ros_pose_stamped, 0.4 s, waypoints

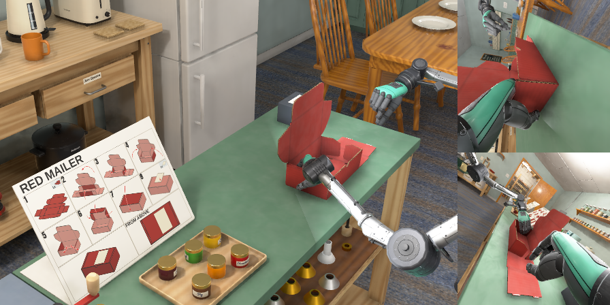R 529 -258 931, 15 47 -87, 27 83 50, 0, tips 15 35 124, 16 58 125, 6 44 74, -10 40 66, -21 39 60. L 622 84 838, 59 -11 -80, 4 99 -11, 5, tips 12 -38 123, 21 -58 123, 5 -59 124, -13 -60 122, -27 -62 109. Base. Camera 7 1441 1805, 47 -73 -50, -84 -55 1
right_pose: {position: {x: 0.5295, y: -0.2584, z: 0.9312}, orientation: {x: 0.149, y: 0.955, z: 0.254, w: 0.039}}
right_gripper: {position: 0.0002}
right_thumb: {thumb_x: 0.0149, thumb_y: 0.0355, thumb_z: 0.1245}
right_index: {index_x: 0.0162, index_y: 0.0577, index_z: 0.1254}
right_middle: {middle_x: 0.0064, middle_y: 0.0437, middle_z: 0.0743}
right_ring: {ring_x: -0.0100, ring_y: 0.0400, ring_z: 0.0661}
right_little: {little_x: -0.0214, little_y: 0.0394, little_z: 0.0597}
left_pose: {position: {x: 0.6222, y: 0.0839, z: 0.8377}, orientation: {x: 0.000, y: 0.949, z: -0.059, w: 0.310}}
left_gripper: {position: 0.0050}
left_thumb: {thumb_x: 0.0124, thumb_y: -0.0382, thumb_z: 0.1228}
left_index: {index_x: 0.0208, index_y: -0.0575, index_z: 0.1234}
left_middle: {middle_x: 0.0046, middle_y: -0.0588, middle_z: 0.1243}
left_ring: {ring_x: -0.0125, ring_y: -0.0600, ring_z: 0.1216}
left_little: {little_x: -0.0273, little_y: -0.0624, little_z: 0.1093}
base: {forward: 0.0000, left: 0.0000, turn_left: 0.000}

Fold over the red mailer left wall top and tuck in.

right_pose: {position: {x: 0.5304, y: -0.2581, z: 0.9308}, orientation: {x: 0.150, y: 0.955, z: 0.254, w: 0.038}}
right_gripper: {position: 0.0953}
right_thumb: {thumb_x: 0.0154, thumb_y: -0.0122, thumb_z: 0.1230}
right_index: {index_x: 0.0190, index_y: 0.1050, index_z: 0.1245}
right_middle: {middle_x: 0.0064, middle_y: 0.0995, middle_z: 0.1255}
right_ring: {ring_x: -0.0131, ring_y: 0.0932, ring_z: 0.1227}
right_little: {little_x: -0.0262, little_y: 0.0833, little_z: 0.1074}
left_pose: {position: {x: 0.6210, y: 0.0858, z: 0.8294}, orientation: {x: 0.002, y: 0.950, z: -0.057, w: 0.308}}
left_gripper: {position: 0.0005}
left_thumb: {thumb_x: 0.0157, thumb_y: -0.0521, thumb_z: 0.1178}
left_index: {index_x: 0.0209, index_y: -0.0530, index_z: 0.1224}
left_middle: {middle_x: 0.0047, middle_y: -0.0556, middle_z: 0.1230}
left_ring: {ring_x: -0.0124, ring_y: -0.0580, ring_z: 0.1205}
left_little: {little_x: -0.0274, little_y: -0.0622, little_z: 0.1092}
base: {forward: -0.0001, left: 0.0000, turn_left: 0.000}
